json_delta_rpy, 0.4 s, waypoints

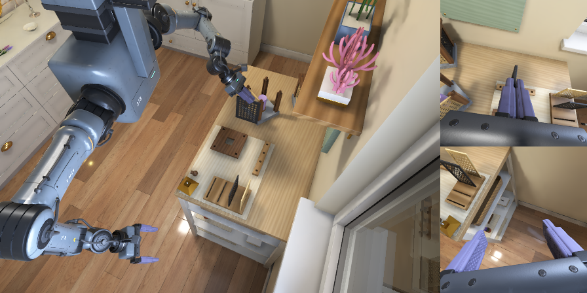R 212 -456 1062, 58 24 -77, 37 -93 -1, 94. L 443 200 1172, 75 -14 -65, -18 -98 0, 4. Base. Camera 507 -608 2045, -13 52 -84, 97 23 -2

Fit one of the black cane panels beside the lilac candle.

{"right": {"position": {"x": 0.1, "y": 0.0, "z": 0.1}}, "left": {"position": {"x": 57.2, "y": 127.2, "z": 0.2}, "rotation": {"roll": 0.3, "pitch": 0.0, "yaw": 28.7}, "grip": 0.00}, "base": {"forward": 0.0, "left": -0.1, "turn_left": 0.0}}
